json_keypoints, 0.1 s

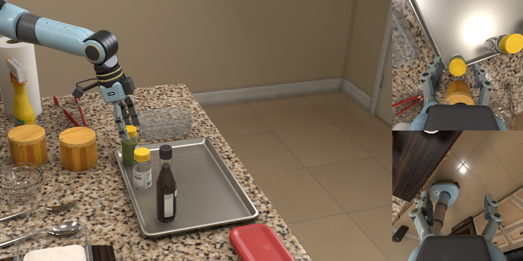R 516 -241 185, 0 0 -100, 0 -100 0, 104. L 424 536 100, 25 9 -96, 38 -93 1, 66. Camera 1147 -500 774, -40 79 -47, 88 47 2
{"right": {"points": [515.8, -240.8, 305.4, 515.8, -178.9, 185.3, 515.8, -302.9, 185.4]}, "left": {"points": [394.1, 524.4, 215.7, 440.4, 495.9, 100.4, 407.9, 575.6, 99.8]}}

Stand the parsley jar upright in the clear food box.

{"right": {"points": [515.6, -240.8, 305.4, 515.6, -178.8, 185.4, 515.6, -302.8, 185.4]}, "left": {"points": [394.3, 524.6, 211.4, 440.8, 496.5, 96.1, 408.3, 576.1, 95.6]}}
